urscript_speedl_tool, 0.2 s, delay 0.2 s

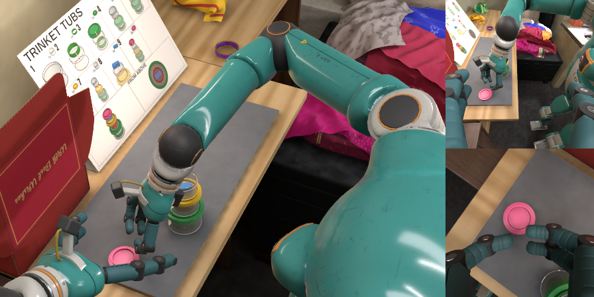R -156 982 772, -39 92 -11, -25 1 97, 14, tips 0 -16 130, 12 15 130, -12 15 130. L -138 743 577, 45 43 79, 88 -7 -47, 126, tips 0 75 145, 12 -74 147, -12 -74 147. Base. Camera 1048, 0 70 72, 100 -1 0

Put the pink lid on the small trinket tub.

speedl(in_tool([0.031, 0.025, 0.070, -0.02, -0.70, 0.00]), a=5) # right
rq_move(226) # right
set_thumb([0.000, 0.000, 0.000]) # right
set_index([0.000, 0.000, 0.000]) # right
set_middle([0.000, 0.000, 0.000]) # right
speedl(in_tool([0.000, 0.000, 0.000, 0.00, 0.00, 0.00]), a=5) # left
rq_move(0) # left
set_thumb([0.000, 0.000, 0.000]) # left
set_index([0.000, 0.000, 0.000]) # left
set_middle([0.000, 0.000, 0.000]) # left
set_base([0.000, 0.000, 0.00])
